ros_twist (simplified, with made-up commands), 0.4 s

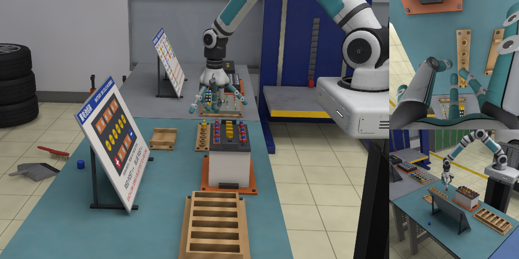R 450 -385 147, 0 1 -100, 47 -88 -1, 20, tips 0 -18 147, 113 -37 129, 11 15 146, -10 14 146, -113 -37 129. Base. Camera 587 1311 684, -4 -94 -34, -100 4 1

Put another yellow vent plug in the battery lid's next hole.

twist: {linear: {x: 0.024, y: -0.226, z: -0.119}, angular: {x: -0.02, y: 0.00, z: 1.38}}
gripper: {position: 0.020}
thumb: {thumb_x: 0.000, thumb_y: 0.000, thumb_z: 0.000}
index: {index_x: 0.000, index_y: 0.000, index_z: 0.000}
middle: {middle_x: 0.000, middle_y: 0.000, middle_z: 0.000}
ring: {ring_x: 0.000, ring_y: 0.000, ring_z: 0.000}
little: {little_x: 0.000, little_y: 0.000, little_z: 0.000}
cmd_vel: {linear: {x: 0.000, y: 0.000}, angular: {z: 0.000}}
